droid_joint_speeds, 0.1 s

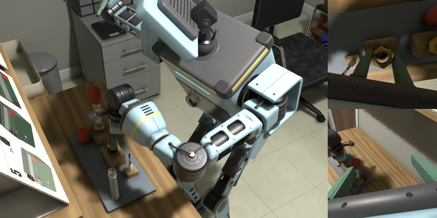R joints 32 85 70 123 -66 87 -10, 335 -385 481, 81 41 -42, 57 -70 42, 110. L joints 110 1 -76 95 -110 98 57, 457 -97 112, 18 -11 -98, -54 -84 0, 40. Torso joints 366. Base. Camera 936 715 1111, -49 -55 -67, -75 66 0

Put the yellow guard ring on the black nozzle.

[0.00, 0.00, 0.00, 0.00, 0.00, 0.00, 0.00, 0.00, -0.02, 0.00, -0.01, -0.01, -0.02, -0.02, -0.01, 0.73, 0.000, 0.000, 0.000, 0.00]
